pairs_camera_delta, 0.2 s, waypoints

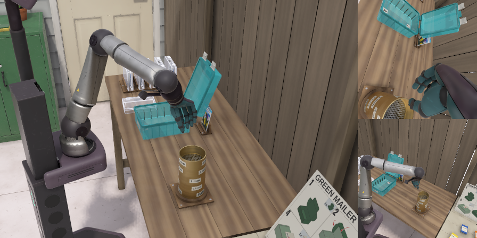R 16 30 1541, 23 92 31, 21 -35 91, 20, tips 15 30 124, 21 65 125, 4 64 125, -13 65 121, -27 67 110. Base. Camera 1117, 0 -85 -53

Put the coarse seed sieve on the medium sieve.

position x=-6 y=-3 z=+0 rotation rx=+0.0 ry=-0.1 rz=+0.3 grip=-1 thumb thumb_x=+0 thumb_y=+0 thumb_z=+0 index index_x=+0 index_y=+0 index_z=+0 middle middle_x=+0 middle_y=+0 middle_z=+0 ring ring_x=+0 ring_y=+0 ring_z=+0 little little_x=+0 little_y=+0 little_z=+0 | base forward=+0 left=+0 turn_left=+0.0
